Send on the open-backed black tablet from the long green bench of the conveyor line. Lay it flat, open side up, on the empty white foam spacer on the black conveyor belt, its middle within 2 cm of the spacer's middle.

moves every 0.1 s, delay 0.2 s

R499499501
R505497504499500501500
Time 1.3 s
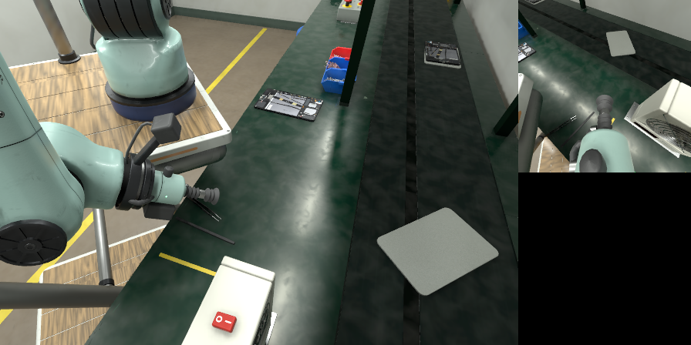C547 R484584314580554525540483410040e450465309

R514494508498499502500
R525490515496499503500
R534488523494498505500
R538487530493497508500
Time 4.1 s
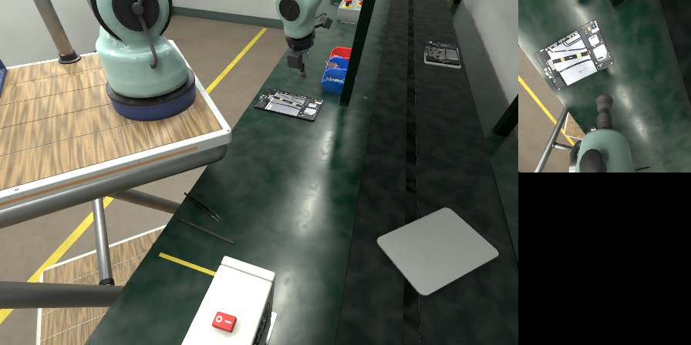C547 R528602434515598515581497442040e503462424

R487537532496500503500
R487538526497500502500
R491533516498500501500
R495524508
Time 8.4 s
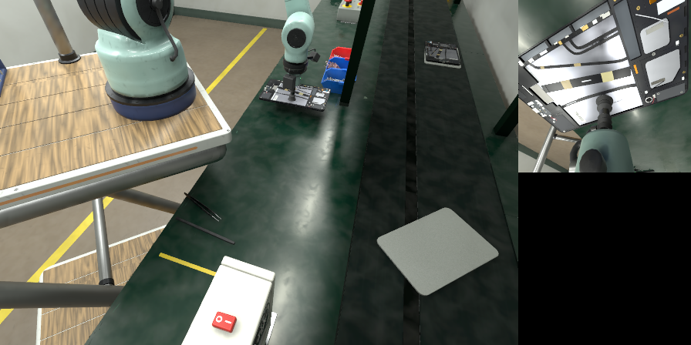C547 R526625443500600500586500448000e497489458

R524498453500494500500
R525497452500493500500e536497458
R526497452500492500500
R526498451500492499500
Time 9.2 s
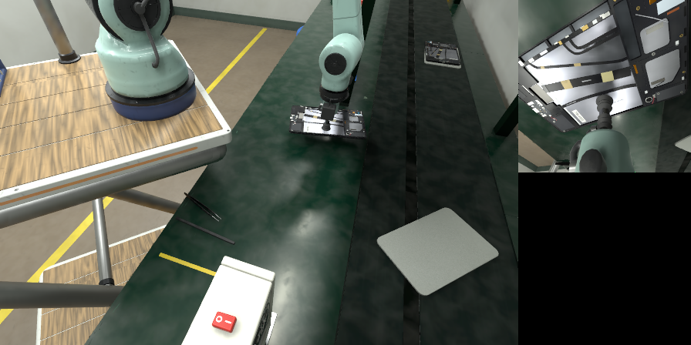C547 R547624405500600500594500467000e525488427

R525499452500491499500
R525499452500490500500
R525499452500490500500
R525499452500491500500
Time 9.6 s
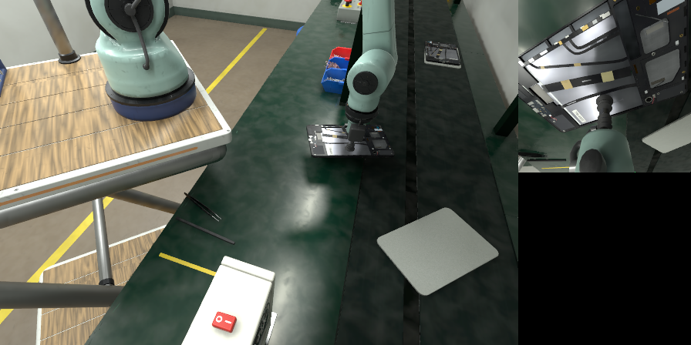C547 R558624383500600500598500480000e533490410

R525499452500491499500
R525500452500491499500
R525500452500491500500
R525501453500491500500
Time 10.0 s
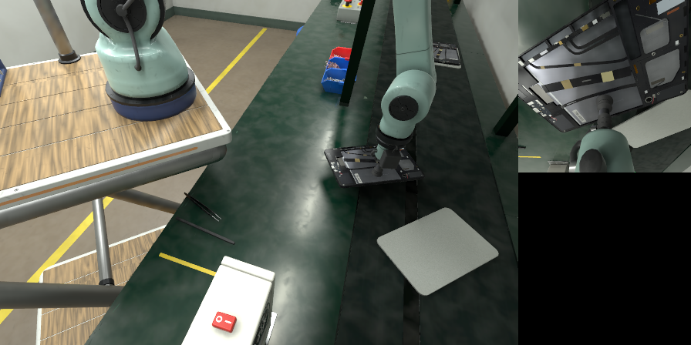C547 R570625362500600500600500495000e539494395

R525501453500492499500
R524502453500493499500
R525503452500493500500
R525505453500493500500
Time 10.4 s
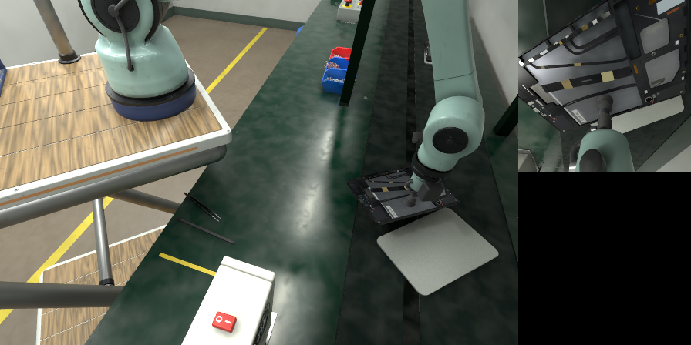C547 R581626341500600500600500509000e542501380

R521508459500495499500
R516511467500496499500
R511514479
R506515489
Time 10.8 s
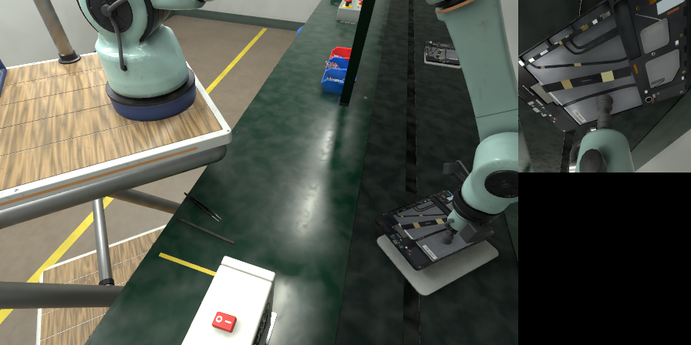C547 R592629321500600500598500518000e544512365

R502512496
R500508499
R499504500500499500500
hold
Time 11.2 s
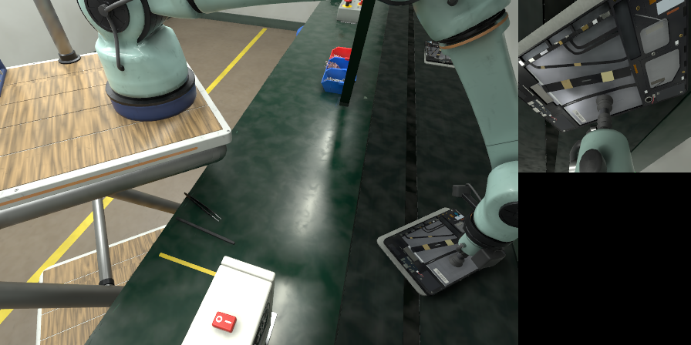C547 R595635314500600500598500520000e545521360

hold
R499499501500500500530
hold
R499497500
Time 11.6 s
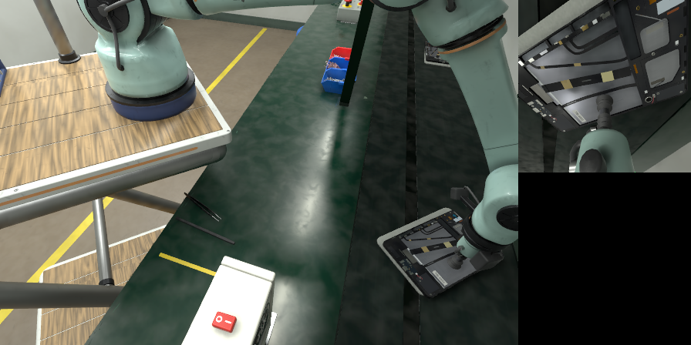C547 R595636314500600500598500521000e545522360

R499494500
R498485501499500498500
R497475502498500495500
R495468503496500490500
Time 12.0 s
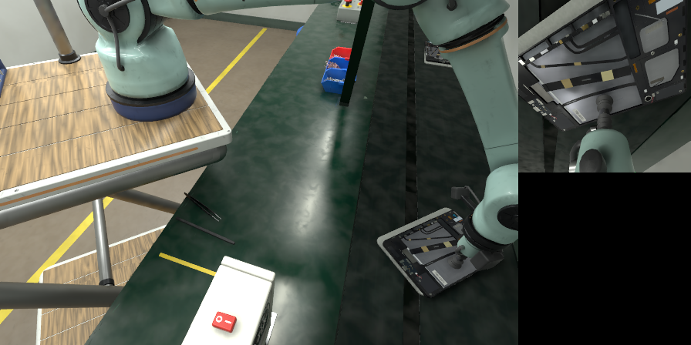C547 R595636314500600500598500521040e545522360

R492465503494500486500
R488465504493500484500
R487468505493500485500
R488474505494500489500
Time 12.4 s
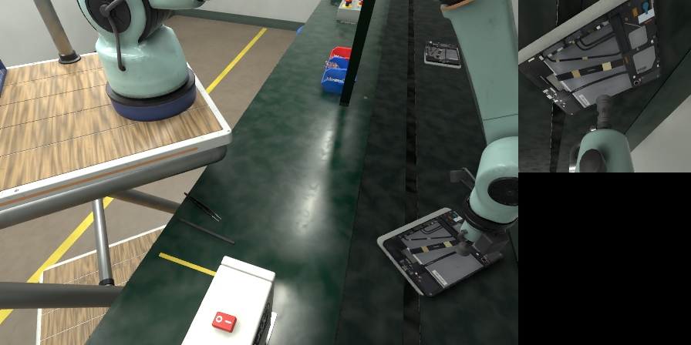C547 R594623315514599494597488521040e542506363

R490481505496500493500
R494489503498500496500
hold
R498499500
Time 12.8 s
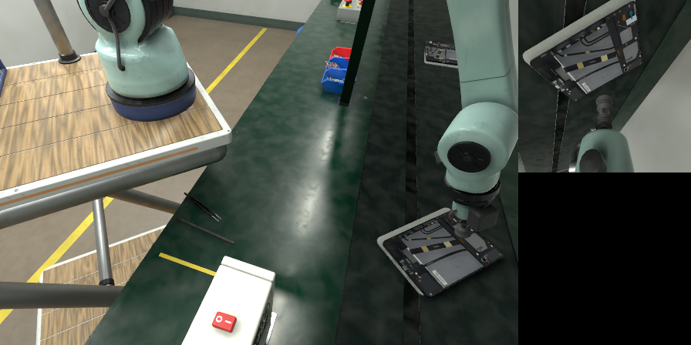C547 R589613317531594486593473523040e536490364

hold
hold
hold
R499498501
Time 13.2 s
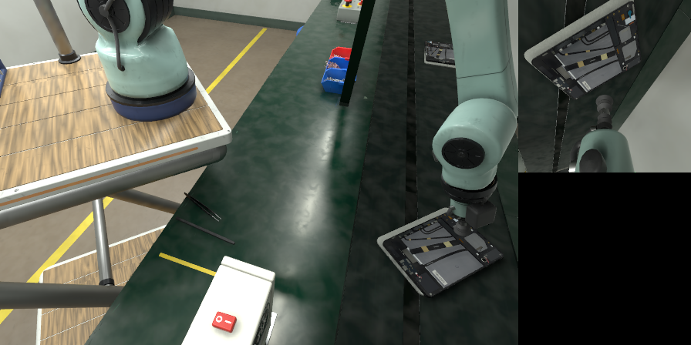C547 R588612317532594485593472523040e535489363

hold
R498498501
hold
hold
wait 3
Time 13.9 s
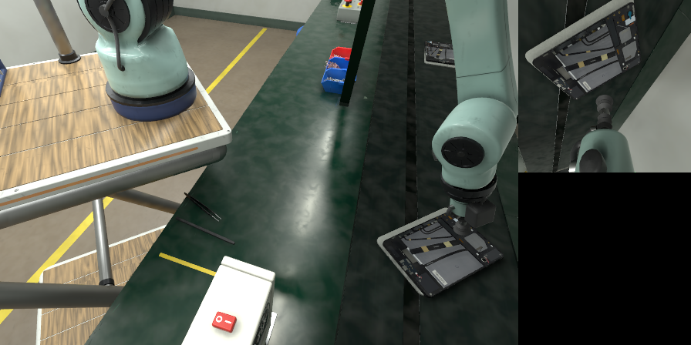C547 R588612318532594485593472523040e535489364

hold
hold
hold
hold
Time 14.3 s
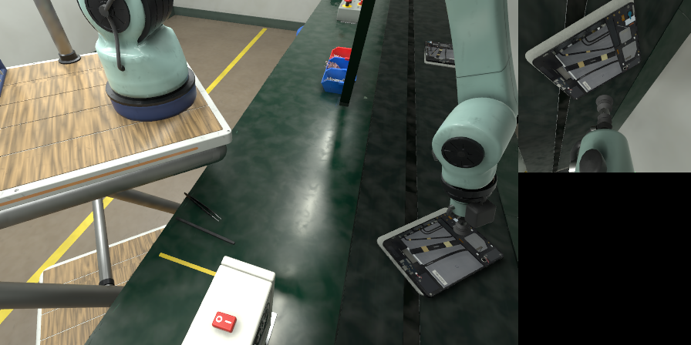C547 R588612318532594485593472523040e535489364

hold
hold
hold
hold
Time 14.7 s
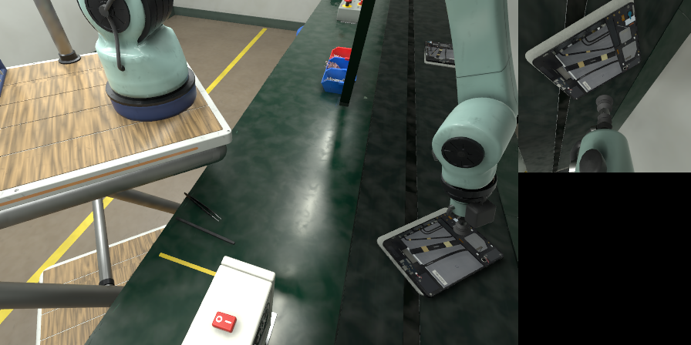C547 R588612318532594485593472523040e535489364

done
